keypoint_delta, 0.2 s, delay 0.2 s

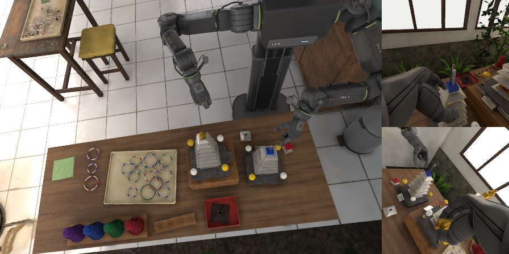R -66 900 520, 0 100 0, 44 0 -90, 18, tips 13 23 104, 20 53 105, 5 54 105, -9 36 47, -18 35 43. L 218 992 387, -65 76 -1, -3 -1 100, 29, tips 13 -11 105, 12 -68 105, 6 -36 62, -8 -34 55, -18 -33 50. Base. Camera 2073, -12 90 41, 99 14 0

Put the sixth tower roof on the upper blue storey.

R500500500506500486493500513t501512497i499494498m500494498r500500500l501500500 L488584579502501497499500506t500499500i500500500m500500500r500500501l500500500 B500500500
